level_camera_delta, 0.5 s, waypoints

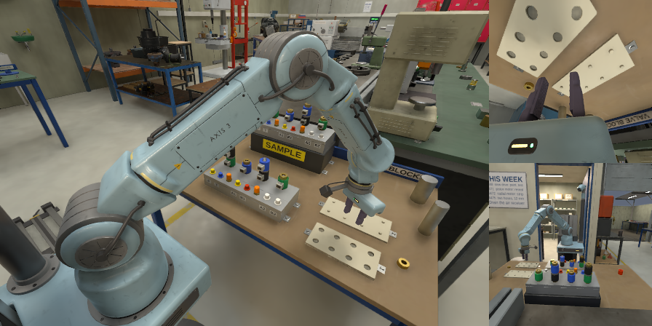R 308 474 467, 0 100 0, -35 -1 94, 36. Base. Camera 572, 0 55 84, 100 0 0

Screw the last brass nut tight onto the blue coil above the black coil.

R609549405500430499499 B500500500
